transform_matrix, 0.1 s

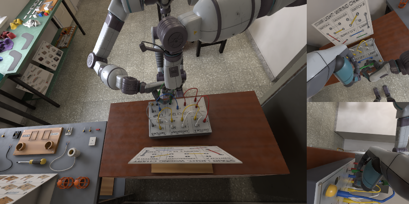R 627 -22 93, 63 61 -48, -64 76 12, 0, tips 23 42 133, 29 67 135, 9 56 79. L 621 -28 260, -49 -9 -87, -86 -15 50, 0, tips 23 -49 134, 28 -64 136, 9 -56 78. Base. Camera 1030 -27 799, -49 -12 -86, 3 99 -16
right matrix: -0.441 -0.643 0.627 0.627 -0.234 0.756 0.611 -0.022 -0.867 0.123 -0.484 0.093; gripper: 0.000; thumb: 0.023 0.042 0.133; index: 0.029 0.067 0.135; middle: 0.009 0.056 0.079
left matrix: 0.173 -0.855 -0.489 0.621 -0.985 -0.148 -0.089 -0.028 0.004 0.497 -0.868 0.260; gripper: 0.000; thumb: 0.023 -0.049 0.134; index: 0.028 -0.064 0.136; middle: 0.009 -0.056 0.078
base: 0.000 0.000 0.000

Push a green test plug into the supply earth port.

right matrix: -0.441 -0.642 0.627 0.627 -0.234 0.757 0.611 -0.021 -0.867 0.123 -0.484 0.089; gripper: 0.001; thumb: 0.027 0.059 0.125; index: 0.031 0.052 0.127
left matrix: 0.173 -0.855 -0.489 0.621 -0.985 -0.148 -0.090 -0.028 0.004 0.497 -0.868 0.260; thumb: 0.026 -0.059 0.129; index: 0.030 -0.056 0.131
